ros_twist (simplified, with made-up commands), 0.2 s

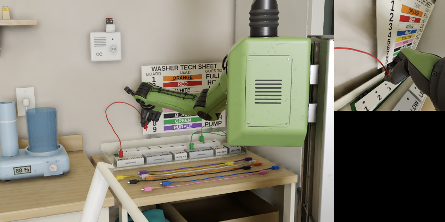R 457 -755 144, 35 -34 -87, -50 -86 13, 3, tips 15 32 124, 16 57 125, 7 44 67, -10 42 59. Base. Camera 137 1045 542, 13 -97 -19, -99 -13 -1

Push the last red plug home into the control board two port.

twist: {linear: {x: 0.074, y: -0.030, z: -0.058}, angular: {x: -0.01, y: -0.64, z: -0.07}}
gripper: {position: 0.000}
thumb: {thumb_x: 0.000, thumb_y: 0.000, thumb_z: 0.000}
index: {index_x: 0.000, index_y: 0.000, index_z: 0.000}
middle: {middle_x: 0.000, middle_y: 0.000, middle_z: 0.000}
ring: {ring_x: 0.000, ring_y: 0.000, ring_z: 0.000}
cmd_vel: {linear: {x: 0.000, y: 0.000}, angular: {z: 0.00}}
